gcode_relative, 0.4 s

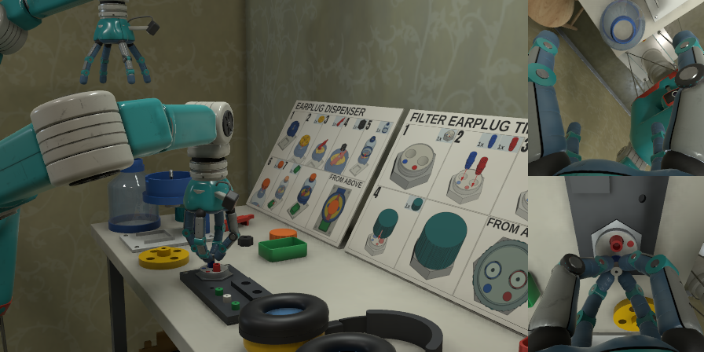R 374 -430 47, 0 0 -100, -55 83 0, 11, tips 0 -12 122, 13 0 122, 0 12 122, -12 0 122. L 419 2 327, 0 0 -100, 0 -100 0, 126, tips 0 73 123, 73 0 123, 0 -73 123, -73 0 123. Base. Camera -120 -1205 341, 61 77 -18, 79 -62 -1

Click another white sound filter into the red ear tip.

T1 G91 G1 X-9.2 Y-22.4 Z19.2 A0.0 B0.0 C0.0 S17.0
T1 M100 (thumb) 0.0 -1.6 1.0
T1 M100 (index) 1.4 0.0 1.0
T1 M100 (middle) 0.0 3.4 1.2
T1 M100 (ring) -4.3 0.0 1.2
